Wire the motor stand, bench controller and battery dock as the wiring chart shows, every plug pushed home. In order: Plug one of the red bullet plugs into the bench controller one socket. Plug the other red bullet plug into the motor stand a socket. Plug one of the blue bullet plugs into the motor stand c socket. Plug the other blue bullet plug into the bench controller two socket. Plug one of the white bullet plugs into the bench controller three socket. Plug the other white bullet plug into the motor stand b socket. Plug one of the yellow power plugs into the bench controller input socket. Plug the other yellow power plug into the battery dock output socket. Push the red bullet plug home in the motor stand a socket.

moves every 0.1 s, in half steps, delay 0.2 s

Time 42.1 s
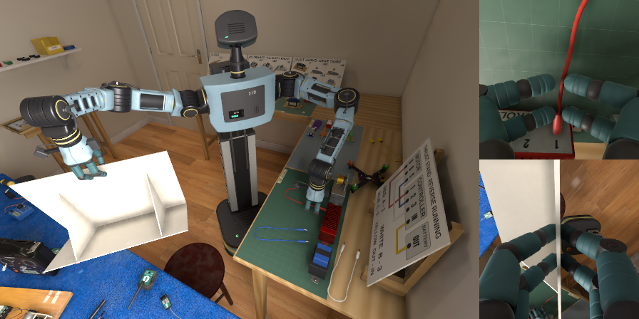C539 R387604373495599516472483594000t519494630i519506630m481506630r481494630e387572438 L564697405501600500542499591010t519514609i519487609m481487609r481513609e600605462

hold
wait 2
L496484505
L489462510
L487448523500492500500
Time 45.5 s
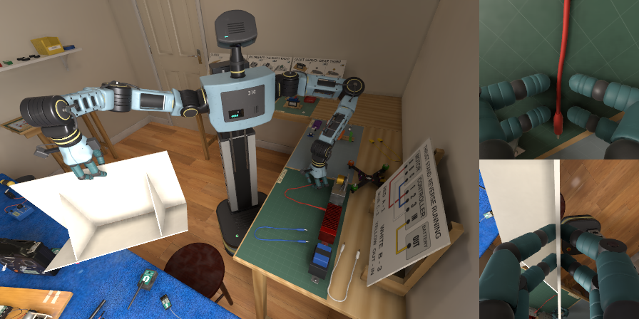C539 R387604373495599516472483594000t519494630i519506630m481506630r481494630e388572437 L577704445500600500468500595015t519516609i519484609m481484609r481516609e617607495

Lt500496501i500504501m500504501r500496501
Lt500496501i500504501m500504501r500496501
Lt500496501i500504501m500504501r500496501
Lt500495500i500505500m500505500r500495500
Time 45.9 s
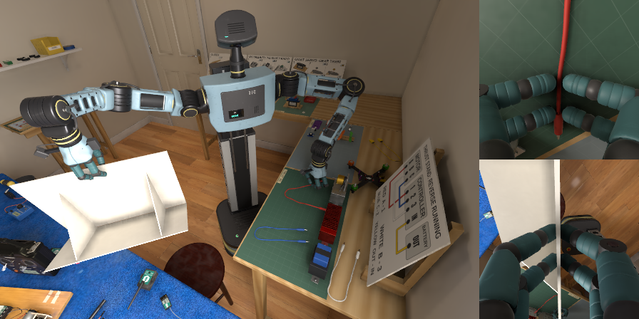C539 R387604373495599516472483594000t519494630i519506630m481506630r481494630e388572437 L577704445500600500468500595002t519509609i519491609m481490609r481510609e617607495

Lt500495500i500505500m500505500r500495500
Lt500495500i500505500m500505500r500495500
Lt500495500i500505500m500505500r500495500
Lt500499499i500504499m500501499r500499499
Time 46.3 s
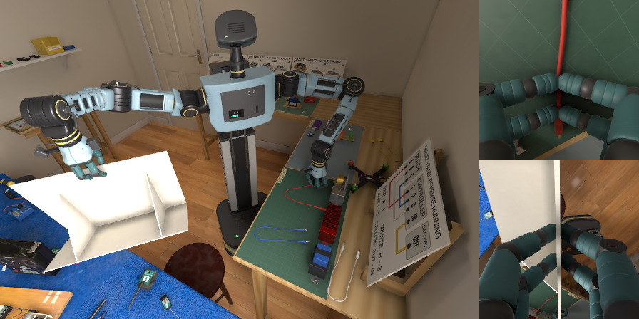C539 R387604373495599516472483594000t519494630i519506630m481506630r481494630e388572437 L577704445500600500468500595000t519506610i519493610m481493610r481507610e617607495

Lt500496497i500505496m500505496r500495496
Lt500494495i500509493m500509493r500492493
Lt500492494i500511492m500511492r500489492
hold
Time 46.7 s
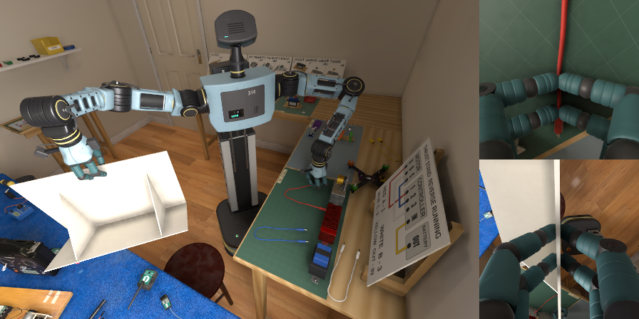C539 R387604373495599516472483594000t519494630i519506630m481506630r481494630e388572437 L577704445500600500468500595000t519506610i519493610m481493610r481507610e617607495

hold
hold
L503486503501508498500
L501468503501518498500
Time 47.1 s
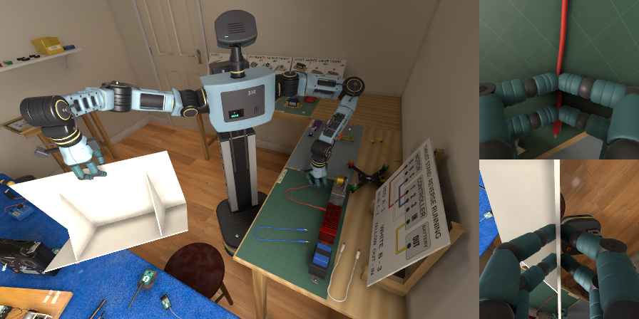C539 R387604373495599516472483594000t519494630i519506630m481506630r481494630e388572437 L577704445500600500468500595000t519506610i519493610m481494610r481506610e618607495

L496458505501528498500t500493495i500510493m500509493r500491493
L490462507501536498500i500509494m500508494r500492494
L487476509499542497500i500510493m500509493r500491493e500486496
L488490508500546496500m500510493r500490493e499498493
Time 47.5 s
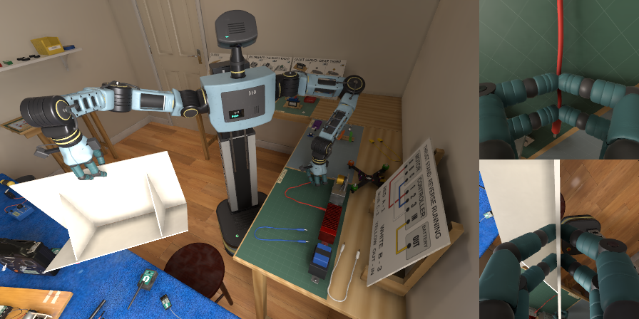C539 R387604373495599516472483594000t519494630i519506630m481506630r481494630e388572437 L577699446501600500479500598000t519506610i519493610m481494610r481506610e618606497

L485500509500546496500t500492494i500511492m500510492r500490492e499506493
L485506509500546496500
L482508510499546497500
L482508511499546497500
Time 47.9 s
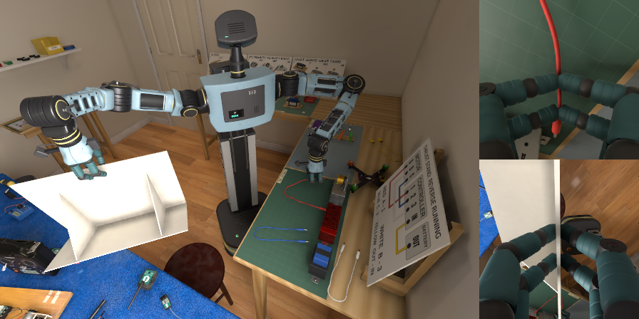C539 R387604373495599516472483594000t519494630i519506630m481506630r481494630e388572437 L574697447504600499510500599000t519505610i519493610m481494610r481506610e618605496

L482508511499544497500t500494496i500508495m500508495r500492495
L484508510499540497500i500509494m500509494r500492494
L488506508501532498500t500495497i500507496m500506496r500494496
L490504507501524498500i500506496
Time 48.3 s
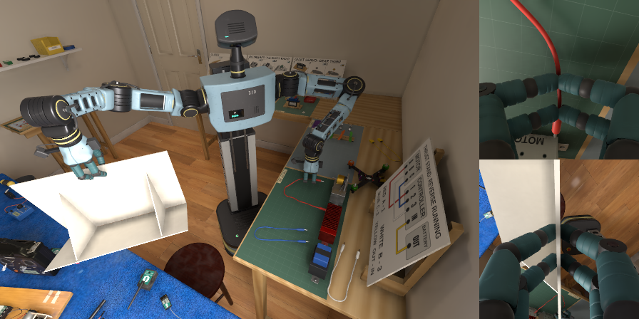C539 R387604373495599516472483594000t519494630i519506630m481506630r481494630e387572437 L571699448505600498534500594000t519505610i519493610m481493610r481506610e617606495

L496502505500514500500
hold
L501500503r500494496
hold
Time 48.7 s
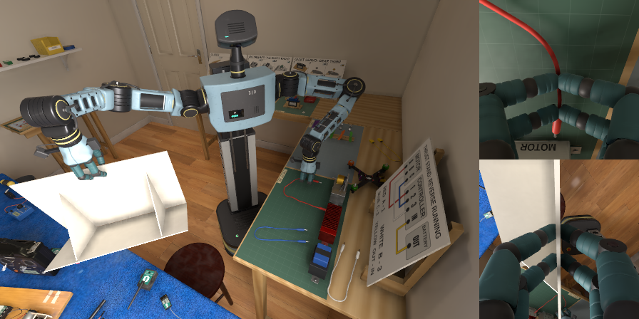C539 R387604373495599516472483594000t519494630i519506630m481506630r481494630e387572437 L569699449505600497547500588000t519505610i519493610m481493610r481506610e617606493

hold
L513496495500498500500
L526492487501494503500
L534488483502492505500
L537488482502490505500
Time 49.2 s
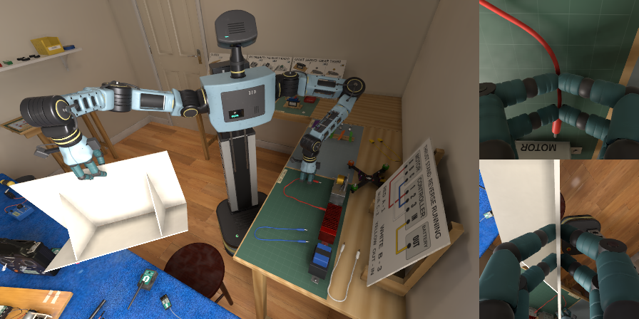C539 R387604373495599516472483594000t519494630i519506630m481506630r481494630e387572437 L569699448505600497547500588000t519505610i519493610m481493610r481506610e617606494

L537488482502490505500
L533490484502492505500
L528492486501494503500
L523496488
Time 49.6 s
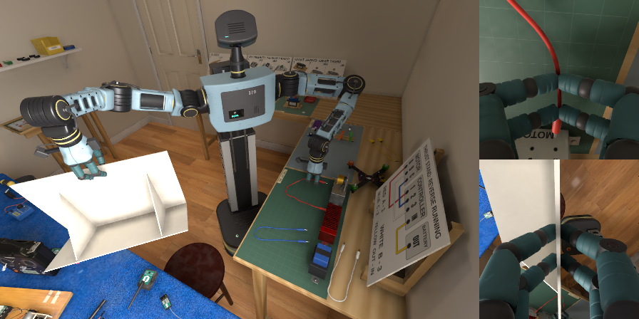C539 R387604373495599516472483594000t519494630i519506630m481506630r481494630e387572437 L576697445502600499542500591000t519505610i519493610m481493610r481506610e618605497

L519502493
Ri500459459 L516504494
L513504495
L511502496
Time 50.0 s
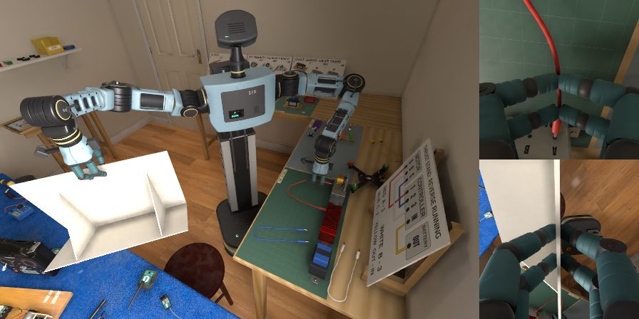C539 R387604373495599516472483594000t519494630i519506630m481506630r481494630e387572437 L580696443501600500539500592000t519505610i519493610m481493610r481506610e618604498

L509500500
L506500501i500507495
Lt500495496i500508495m500507495r500493495
L504500500t500494495i500508494m500508494r500492494
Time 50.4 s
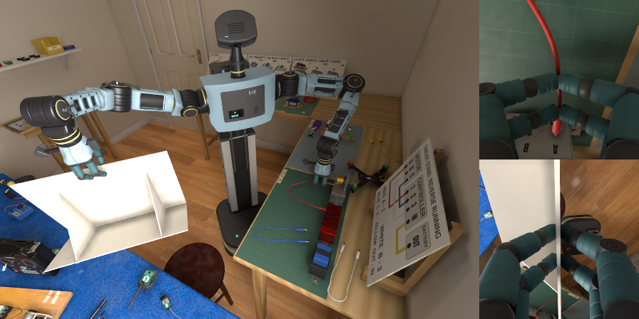C539 R387604373495599516472483594000t519494630i519506630m481506630r481494630e387572437 L581697442501600500540500592000t519505610i519493610m481493610r481506610e618605498

Li500509493m500509493r500491493
Lt500492493i500511491m500511491r500489491
L510500498t500490492i500515488m500514488r500486488
L515500496
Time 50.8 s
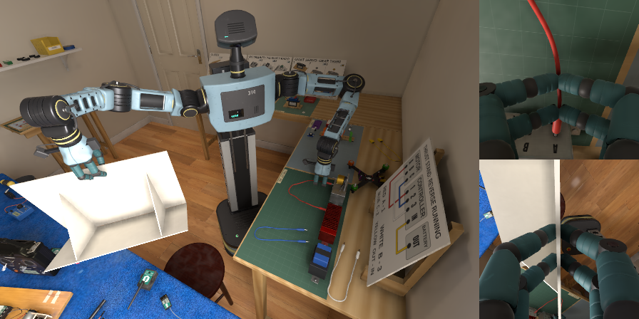C539 R387604373495599516472483594000t519494630i519506630m481506630r481494630e388572437 L582697442501600500540500592000t519505610i519493610m481493610r481506610e618605498

L520500494
L520500494t500490491
L521500492
L521500492m500514488
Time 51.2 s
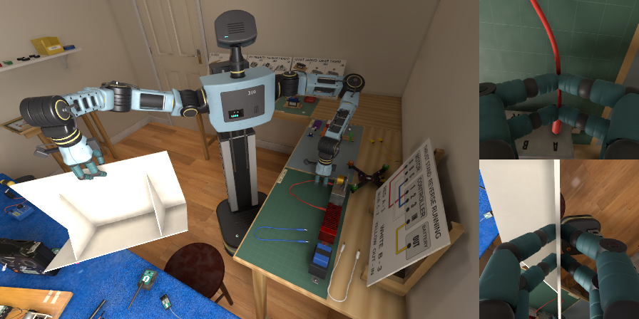C539 R386604373495599516472483594000t519494630i519506630m481506630r481494630e388572437 L583697441501600500540500592000t519505610i519494610m481494610r481506610e618605498

hold
hold
Li500515488
hold
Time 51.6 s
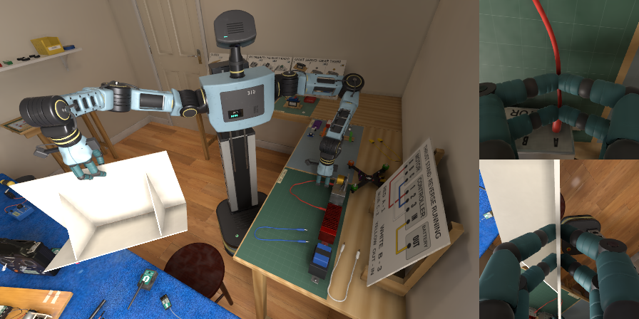C539 R386604373495599516472483594000t519494630i519506630m481506630r481494630e388572437 L584697440501600500540500592000t519505610i519494610m481494610r481506610e618604498

hold
L510500498
L506500501
L503500503
L500500504
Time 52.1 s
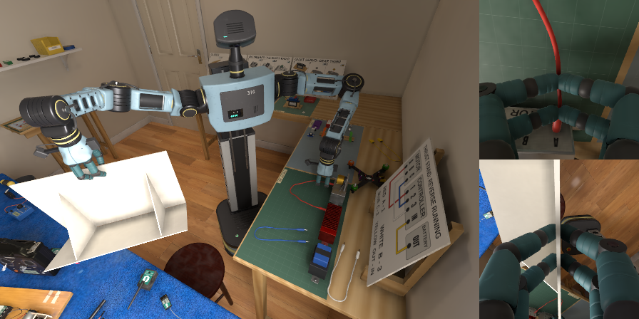C539 R386604373495599516472483594000t519494630i519506630m481506630r481494630e388572437 L584697440501600500540500592000t519505610i519494610m481494610r481506610e618605498

L500500504
hold
hold
L500500504
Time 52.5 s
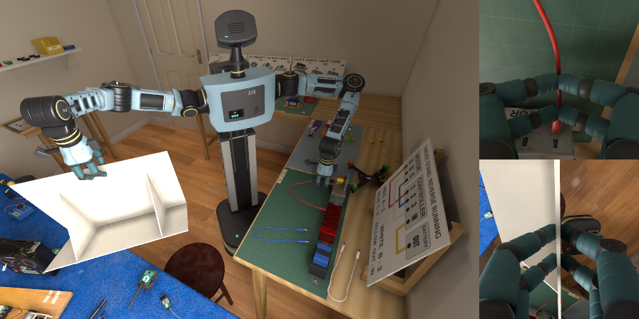C539 R387604373495599516472483594000t519494630i519506630m481506630r481494630e388572437 L584697441501600500540500592000t519505610i519494610m481494610r481506610e618605498

L498500505
Lt500491493i500513490m500513490r500488490
Lt500493495i500509493m500509493r500492493
Lt500494495i500509494m500508494r500492494
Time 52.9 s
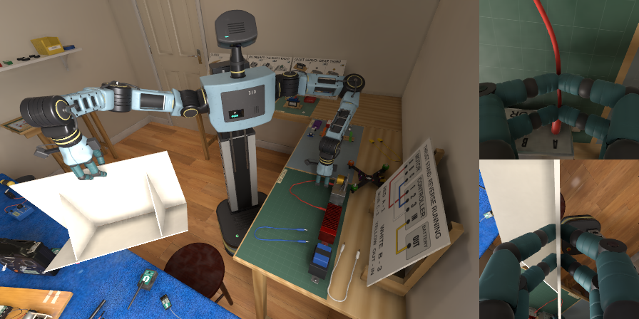C539 R387604373495599516472483594000t519494630i519506630m481506630r481494630e388572437 L583697441501600500539500592000t519505610i519494610m481494610r481506610e618605498

Lt500493495i500510493m500510493r500491493
Lt500492494i500511491m500511491r500490492
Lt500492493r500489491
Lt500496495i500507493m500507493r500494494
Lt500505498i500498497m500498497r500503498
Lt500510499i500491499m500491499r500509499
Lt500511500i500490500m500490500r500511500
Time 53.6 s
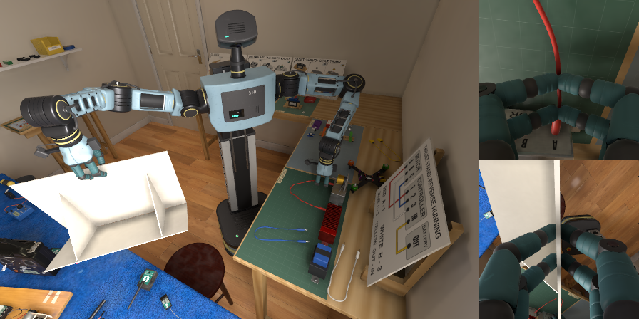C539 R387604373495599516472483594000t519494630i519506630m481506630r481494630e387572437 L583697441501600500539500592000t519506610i519493610m481493610r481506610e618605498

Lm500491500
Lt500503500m500496500r500504500
Lm500499500r500501500
hold
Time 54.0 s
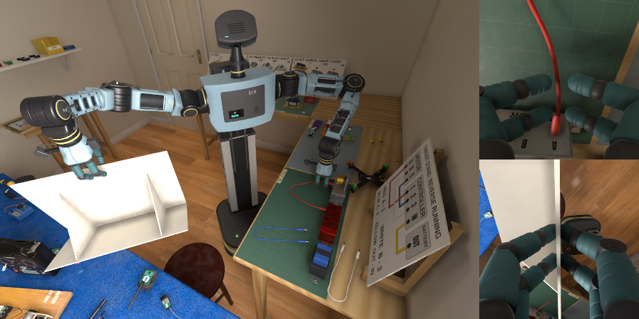C539 R387604373495599516472483594000t519494630i519506630m481506630r481494630e387572437 L583697441501600500540500592015t519516609i519485609m481485609r481515609e618605498

hold
L498494504e500492496
L493474506
L485454504
L472446489500498500500
